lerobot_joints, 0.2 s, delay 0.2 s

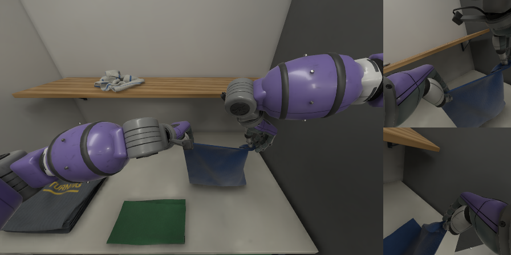R joints 124 37 -117 113 82 -103 149, 431 -214 1150, 9 0 -100, 20 -98 2, 0, tips 13 41 123, 21 57 126, 5 56 125, -13 49 121. L joints 74 40 -69 131 31 -77 80, 431 1 1147, 23 -33 -92, -95 15 -29, 0, tips 15 -41 124, 16 -56 125, 4 -53 124, -12 -49 122. Torso joints 538. Base. Head 0 34. Camera 93 0 1452, 83 0 -56, 0 -100 0
{"right_j1.pos": 123.9, "right_j2.pos": 37.4, "right_j3.pos": -116.9, "right_j4.pos": 112.6, "right_j5.pos": 81.6, "right_j6.pos": -103.2, "right_j7.pos": 149.1, "right_grip.pos": 0, "right_thumb_x.pos": 13.0, "right_thumb_y.pos": 41.5, "right_thumb_z.pos": 123.0, "right_index_x.pos": 20.6, "right_index_y.pos": 57.3, "right_index_z.pos": 126.2, "right_middle_x.pos": 4.9, "right_middle_y.pos": 56.2, "right_middle_z.pos": 125.5, "right_ring_x.pos": -12.9, "right_ring_y.pos": 49.5, "right_ring_z.pos": 121.4, "left_j1.pos": 74.4, "left_j2.pos": 39.7, "left_j3.pos": -69.2, "left_j4.pos": 130.9, "left_j5.pos": 31.4, "left_j6.pos": -76.7, "left_j7.pos": 80.1, "left_grip.pos": 0, "left_thumb_x.pos": 15.4, "left_thumb_y.pos": -40.6, "left_thumb_z.pos": 123.5, "left_index_x.pos": 16.3, "left_index_y.pos": -56.4, "left_index_z.pos": 125.3, "left_middle_x.pos": 3.9, "left_middle_y.pos": -52.8, "left_middle_z.pos": 123.8, "left_ring_x.pos": -12.5, "left_ring_y.pos": -49.3, "left_ring_z.pos": 121.8, "t1.pos": 538.3, "forward.pos": 0.0, "left.pos": 0.0, "turn_left.pos": 0.0, "pan.pos": -0.1, "tilt.pos": 34.3}

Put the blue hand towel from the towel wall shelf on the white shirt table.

{"right_j1.pos": 124.0, "right_j2.pos": 37.3, "right_j3.pos": -116.8, "right_j4.pos": 112.0, "right_j5.pos": 81.5, "right_j6.pos": -103.2, "right_j7.pos": 148.6, "right_grip.pos": 0, "right_thumb_x.pos": 18.9, "right_thumb_y.pos": 68.2, "right_thumb_z.pos": 109.7, "right_index_x.pos": 19.5, "right_index_y.pos": 36.4, "right_index_z.pos": 117.0, "right_middle_x.pos": 4.9, "right_middle_y.pos": 46.6, "right_middle_z.pos": 120.4, "right_ring_x.pos": -12.9, "right_ring_y.pos": 49.4, "right_ring_z.pos": 121.4, "left_j1.pos": 74.8, "left_j2.pos": 39.9, "left_j3.pos": -68.7, "left_j4.pos": 130.5, "left_j5.pos": 32.0, "left_j6.pos": -76.2, "left_j7.pos": 79.7, "left_grip.pos": 0, "left_thumb_x.pos": 19.0, "left_thumb_y.pos": -68.6, "left_thumb_z.pos": 109.4, "left_index_x.pos": 19.5, "left_index_y.pos": -37.5, "left_index_z.pos": 117.3, "left_middle_x.pos": 4.3, "left_middle_y.pos": -47.0, "left_middle_z.pos": 121.1, "left_ring_x.pos": -12.5, "left_ring_y.pos": -49.2, "left_ring_z.pos": 121.8, "t1.pos": 538.4, "forward.pos": -0.1, "left.pos": 0.0, "turn_left.pos": 0.0, "pan.pos": -0.2, "tilt.pos": 34.3}
